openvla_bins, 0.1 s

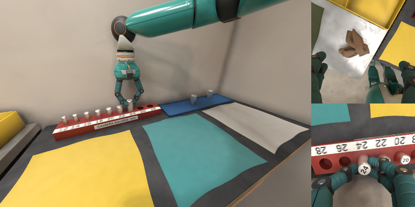R -102 -10 415, -2 91 42, -93 14 -35, 14, tips 0 -16 145, 12 16 147, -12 14 146. L -384 -45 -57, 1 91 42, 70 -31 65, 126, tips 0 75 145, 12 -74 147, -12 -74 147. Base. Head -46 25. Camera 1077, 0 -91 -42

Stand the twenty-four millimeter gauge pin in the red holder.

128 129 128 128 128 128 1 128 128 128 128 128 128 128 128 128 128 128 128 128 128 128 255 128 128 128 128 128 128 128 128 128 128 128 128 128 128
